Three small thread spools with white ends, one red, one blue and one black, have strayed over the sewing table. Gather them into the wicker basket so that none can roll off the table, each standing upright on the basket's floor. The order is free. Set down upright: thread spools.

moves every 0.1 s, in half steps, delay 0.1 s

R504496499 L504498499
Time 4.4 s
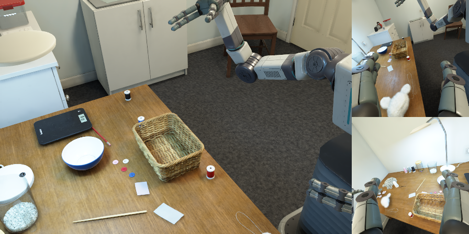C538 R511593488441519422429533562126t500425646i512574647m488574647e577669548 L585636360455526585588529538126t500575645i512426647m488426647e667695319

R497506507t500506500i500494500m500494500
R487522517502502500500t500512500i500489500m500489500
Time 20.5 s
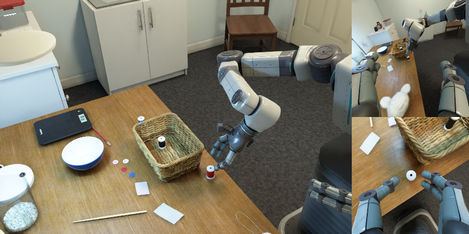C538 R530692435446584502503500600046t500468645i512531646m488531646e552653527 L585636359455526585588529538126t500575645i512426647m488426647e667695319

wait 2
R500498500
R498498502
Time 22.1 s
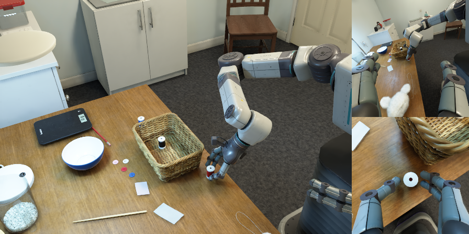C538 R526705435446584502503500600039t500472645i512527646m488528646e554657529 L585636359455526585588529538126t500575645i512426647m488426647e667695319

Rt500505499i500496499m500496499
Rt500504500i500496500m500496500
Rt500504500i500496500m500496500
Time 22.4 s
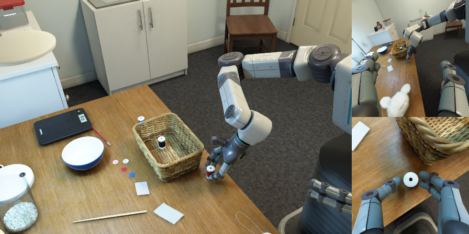C538 R526705435446584502503500600032t500475645i512524646m488525646e554657529 L585636359455526585588529538126t500575645i512426647m488426647e667695319

Rt500503501i500497501m500497501
Rt500504501i500496501m500496501
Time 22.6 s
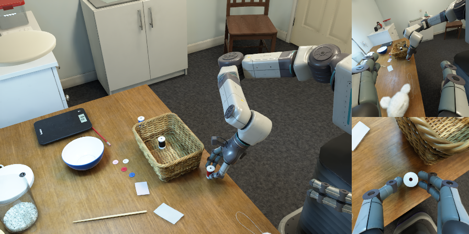C538 R526705435446584502503500600029t500477645i512523646m488524646e554657529 L585636359455526585588529538126t500575645i512426647m488426647e667695319

Rt500504500i500496500m500496500
Rt500505500i500495500m500495500
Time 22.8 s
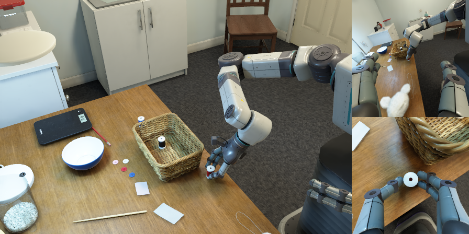C538 R526705435446584502503500600025t500479646i512521647m488522647e554657529 L585636359455526585588529538126t500575645i512426647m488426647e667695319

Rt500505500i500494500m500495500
Rt500505500i500495500m500495500
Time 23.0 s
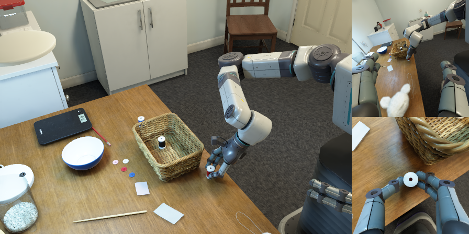C538 R526705435446584502503500600018t500482645i512517647m488518647e554657529 L585636359455526585588529538126t500575645i512426647m488426647e667695319

Rt500505500i500495500m500495500
Rt500505500i500494500m500495500
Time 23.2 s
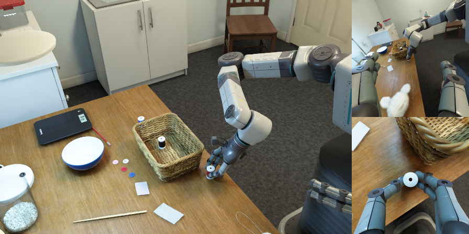C538 R526705435446584502503500600014t500484645i512515647m488516647e554657529 L585636359455526585588529538126t500575645i512426647m488426647e667695319

Rt500505500m500495500
Rt500500499i500499500m500495500
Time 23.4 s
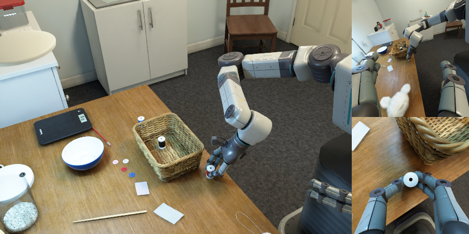C538 R526705435446584502503500600010t500486646i512514648m488514647e554657529 L585636359455526585588529538126t500575645i512426647m488426647e667695319

Rt500503499i500497499m500498499
Rt500507497i500494497m500496498
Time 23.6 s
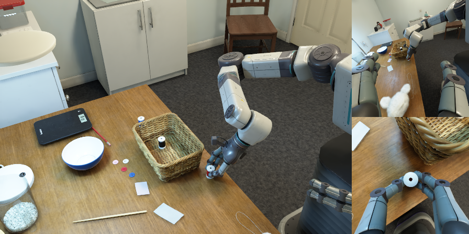C538 R526705435446584502503500600010t500486646i512513647m488513647e554657529 L585636359455526585588529538126t500575645i512426647m488426647e667695319

Rt500511496i500492497m500494497
R500494502i500492497
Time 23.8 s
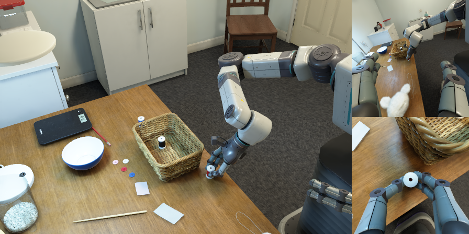C538 R526705435446584502503500600008t500487645i512513647m488513646e554657529 L585636359455526585588529538126t500575645i512426647m488426647e667695319

R500480500t500510496i500492497m500493498
R502464500
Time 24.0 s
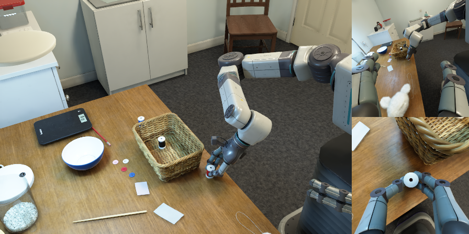C538 R526704436446584502503500600008t500487645i512513647m488513646e554656529 L585636359455526585588529538126t500575645i512426647m488426647e667695319

R502446500500496500500m500494498
R500436502500492500500
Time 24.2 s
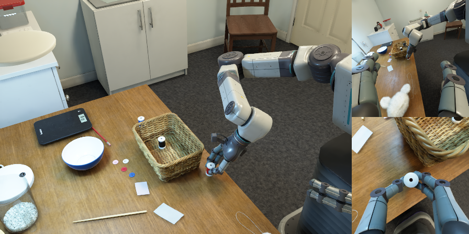C538 R526699435446584501502500600008t500487645i512513647m488512647e554655529 L585636359455526585588529538126t500575645i512426647m488426647e667695319

R501440504500488500500
R500452502500488498500
